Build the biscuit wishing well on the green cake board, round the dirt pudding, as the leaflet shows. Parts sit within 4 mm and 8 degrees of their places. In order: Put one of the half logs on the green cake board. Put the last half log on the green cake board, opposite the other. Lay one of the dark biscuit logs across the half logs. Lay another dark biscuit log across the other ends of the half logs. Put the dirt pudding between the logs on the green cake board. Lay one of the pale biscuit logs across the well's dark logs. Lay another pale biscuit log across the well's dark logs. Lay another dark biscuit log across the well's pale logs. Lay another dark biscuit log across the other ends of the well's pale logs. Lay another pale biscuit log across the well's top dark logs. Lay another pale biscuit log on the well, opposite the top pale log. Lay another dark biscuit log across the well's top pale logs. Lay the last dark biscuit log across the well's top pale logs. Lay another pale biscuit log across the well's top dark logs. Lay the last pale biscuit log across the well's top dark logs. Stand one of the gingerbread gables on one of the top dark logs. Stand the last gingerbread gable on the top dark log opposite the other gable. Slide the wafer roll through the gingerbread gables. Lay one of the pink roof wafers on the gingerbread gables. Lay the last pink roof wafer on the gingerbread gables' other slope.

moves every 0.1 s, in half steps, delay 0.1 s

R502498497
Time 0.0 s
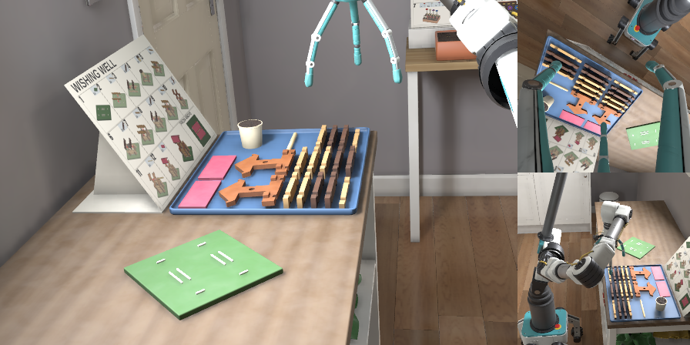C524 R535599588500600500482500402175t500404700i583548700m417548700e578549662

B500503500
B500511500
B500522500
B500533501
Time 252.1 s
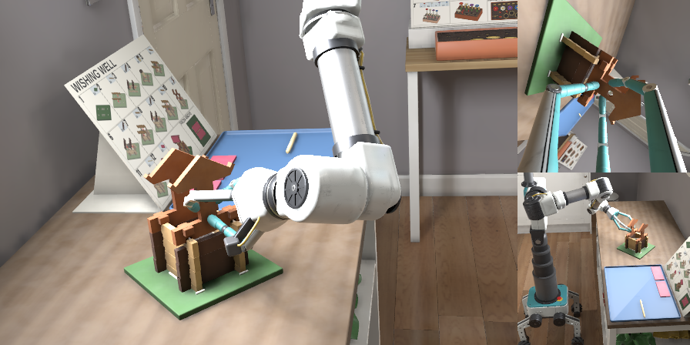C524 R469618488445539574478408532024t500483698i519507699m482507699e524533505

hold
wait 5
R502498497
R502498497500502500500
R502502497
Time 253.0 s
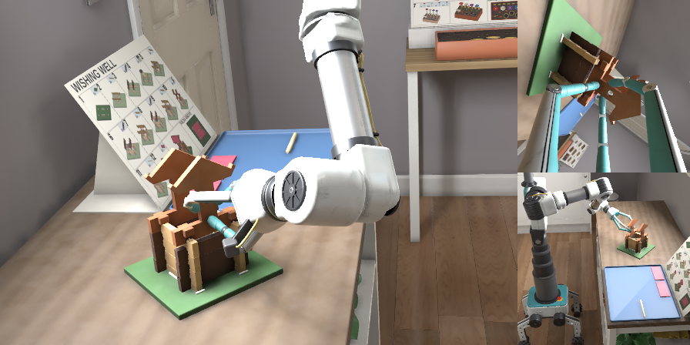C524 R469619488445539574479408532024t500483698i519507699m482507699e524534505

R502504497
R501504498
R501504498
hold
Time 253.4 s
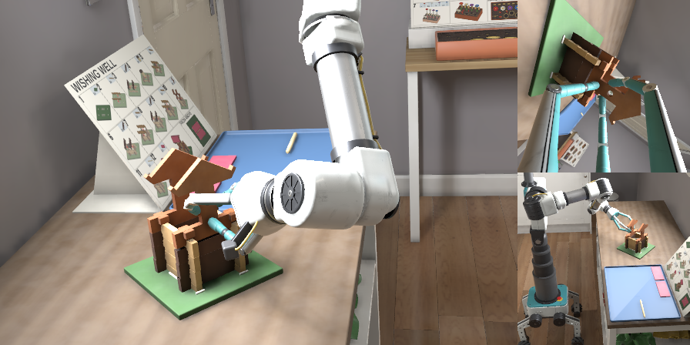C524 R469620487446539575479408532024t500483698i519507699m482507699e524535504

hold
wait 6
R501498498
R499500497
hold
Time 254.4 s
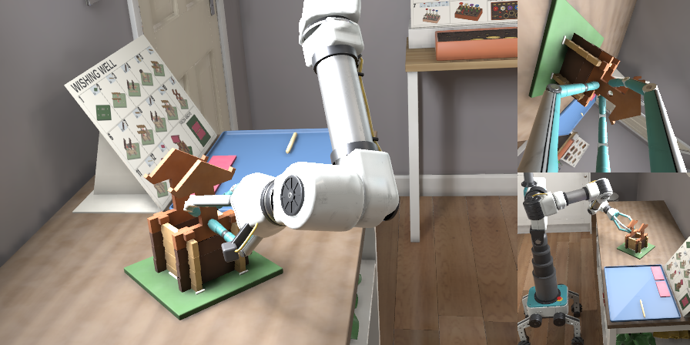C524 R469620487446539575479408532024t500483698i519507699m482507699e524535504

R499498494
hold
hold
R501498498
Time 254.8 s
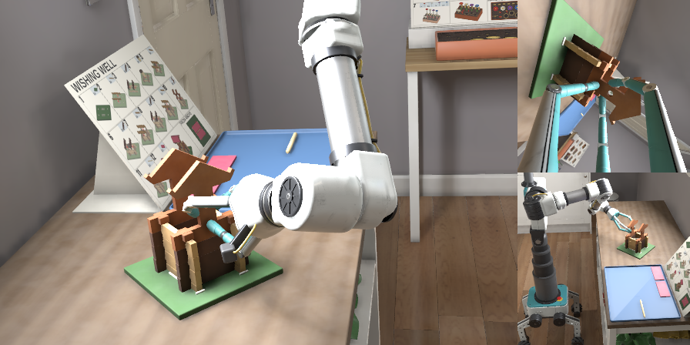C524 R469620487446539575479408532024t500483698i519507699m482507699e524536504

hold
hold
hold
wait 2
R501498498
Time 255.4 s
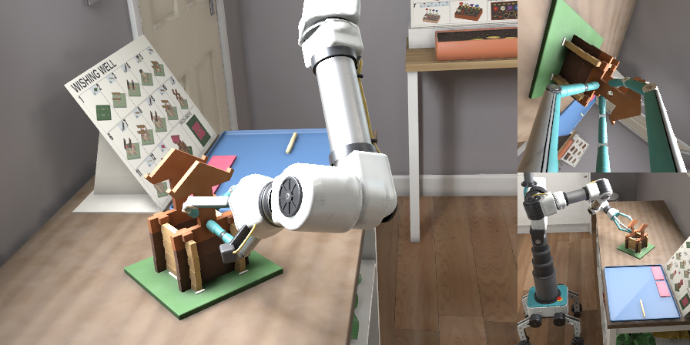C524 R469620487446539575479408532024t500483698i519507699m482507699e524536504

R499498497
hold
R500498496
R500498496
hold
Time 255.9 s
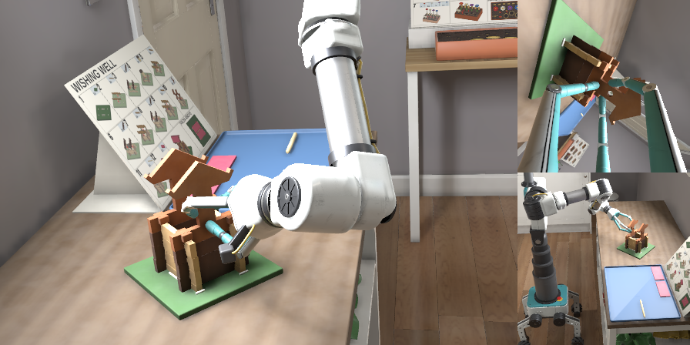C524 R468620487446539575479408532024t500483698i518507699m482507699e524536504

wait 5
R503498499
hold
R504498500
R504498500
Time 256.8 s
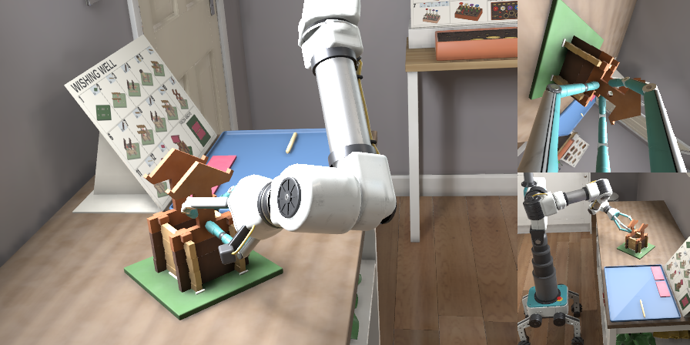C524 R468620487446539575479408532024t500483698i518507699m482507699e524536504

R504500500
hold
hold
hold
R501502498t500498500i495501498m505501499
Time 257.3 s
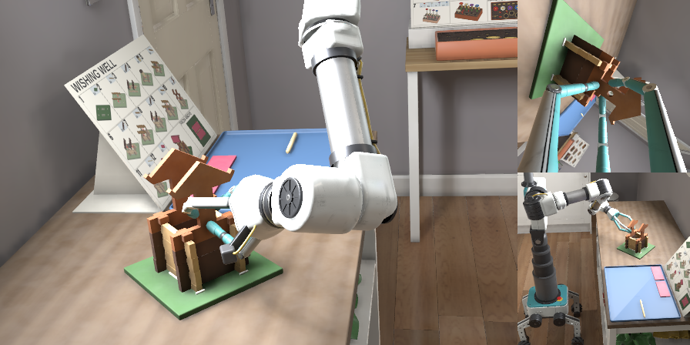C524 R469621487446539575479408532024t500483698i519507699m482507699e524536504

Rt500493501i501504499m499504500
Rt500490501i504506500m495506500
Ri505505500m495505500
Ri504503501
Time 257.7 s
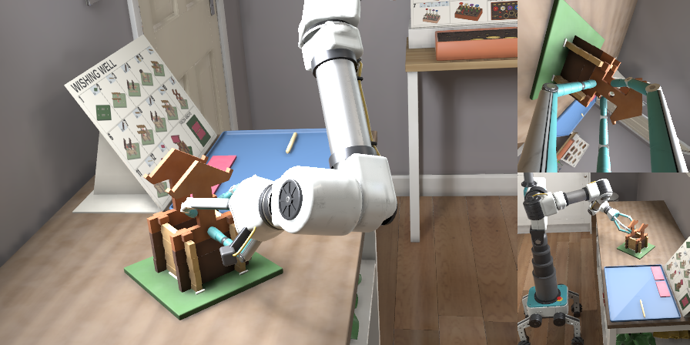C524 R469621487446539575479408532037t500474699i521512699m479512699e524537504

R504498498i502501501
hold
Ri499500500
hold
R502496497
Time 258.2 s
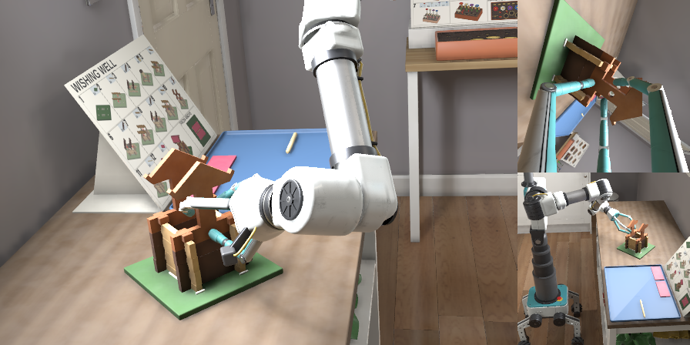C524 R469621487446539575479408532042t500473699i524514700m476514699e524537504

R509492489
R516484477
R530470459
R540450447t500501501i497498500m501499501e509474470
R536420452t500504501i495497500m503498501
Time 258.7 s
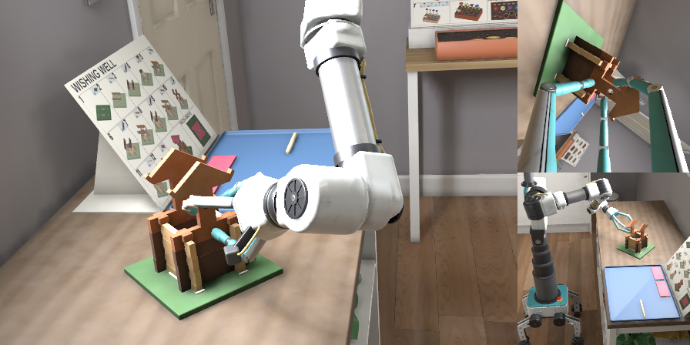C524 R471619484446539575479408532042t500473699i524514700m476514699e524536502

R525390466i495497500m504498500
R514372492498500499500t500501500i499499500m501499500e514412523
R510370518495502497500t500506498i494496498m507496498e523388531
R512396557490504494500t500503500i499499500m502499500e532370555
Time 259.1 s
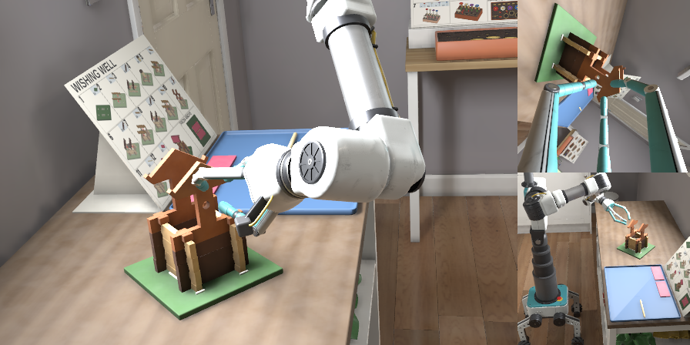C524 R475604478446539574479408533033t500476700i519511700m479512700e526526501

R516432592482506491500t500503499i496498499m504498499e534380586
R521474619477506488500t500499501i502501501m499500501e526414622
R523506631473508486500e520450644
R522524633474508484500
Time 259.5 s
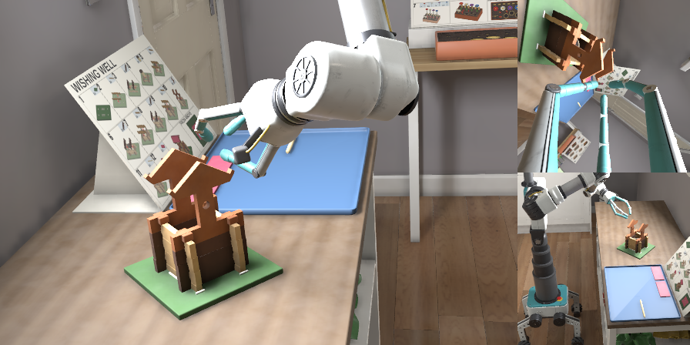C524 R477592490449547572476412541025t500480699i516509699m483510699e531507514

R522532633474508484500
R522534633473506486500e530516673
R522534633473506486500
R522536633473506486500
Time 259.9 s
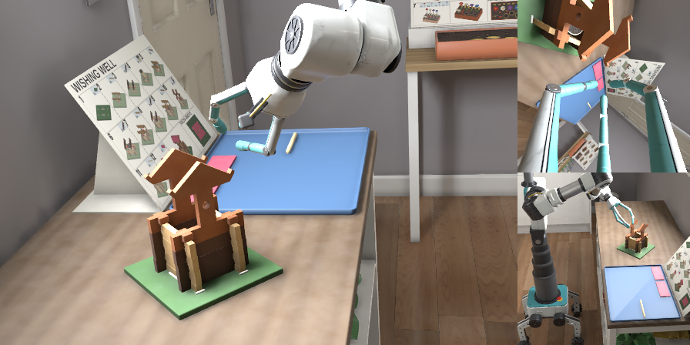C524 R481597512456562565470421554028t500479700i518510700m482510700e535504540

R520536632474508484500
R521536630474506484500e575556665
R521534630473506486500
R523536631473506486500e598572654
